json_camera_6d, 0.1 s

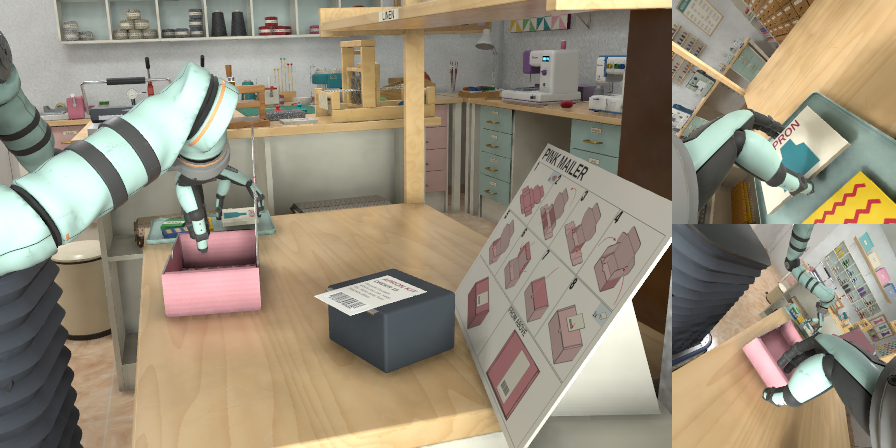R -171 15 814, 9 93 36, -32 -32 89, 34, tips 13 16 105, 17 63 105, 3 63 105. L -209 -23 1402, 3 96 26, -98 8 -18, 70, tips 13 2 105, 18 -80 105, 3 -81 105. Base. Camera 1142, -3 -97 -26
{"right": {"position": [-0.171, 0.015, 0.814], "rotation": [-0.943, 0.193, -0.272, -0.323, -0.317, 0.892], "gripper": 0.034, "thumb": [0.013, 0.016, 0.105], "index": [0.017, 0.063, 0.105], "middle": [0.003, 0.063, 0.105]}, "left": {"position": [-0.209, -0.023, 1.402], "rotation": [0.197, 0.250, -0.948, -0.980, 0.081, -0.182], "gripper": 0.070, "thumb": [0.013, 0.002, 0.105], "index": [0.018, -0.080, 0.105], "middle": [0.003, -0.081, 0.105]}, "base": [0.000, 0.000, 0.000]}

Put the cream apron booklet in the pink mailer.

{"right": {"position": [-0.171, 0.015, 0.814], "rotation": [-0.943, 0.193, -0.272, -0.323, -0.318, 0.892], "gripper": 0.034, "thumb": [0.013, 0.016, 0.105], "index": [0.017, 0.063, 0.105], "middle": [0.003, 0.063, 0.105]}, "left": {"position": [-0.211, -0.054, 1.384], "rotation": [0.196, 0.249, -0.948, -0.980, 0.081, -0.182], "gripper": 0.055, "thumb": [0.013, -0.015, 0.106], "index": [0.017, -0.069, 0.106], "middle": [0.003, -0.074, 0.105]}, "base": [0.000, 0.000, 0.000]}
